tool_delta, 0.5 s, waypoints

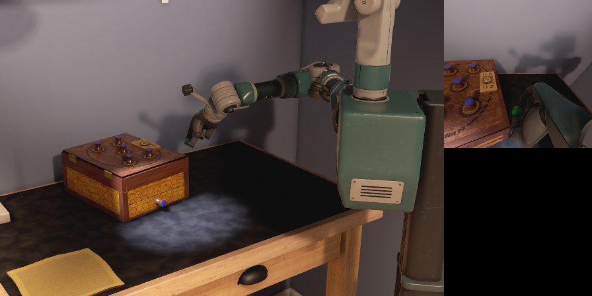R -100 593 1695, -43 90 -5, -11 0 99, 11, tips 17 27 106, 18 64 108, 6 44 67, -10 42 59, -22 41 54. Camera 759, 0 34 94, 100 0 0

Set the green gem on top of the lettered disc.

R591559533503500490496t499501499i500496498m500500500r500500500l501500500
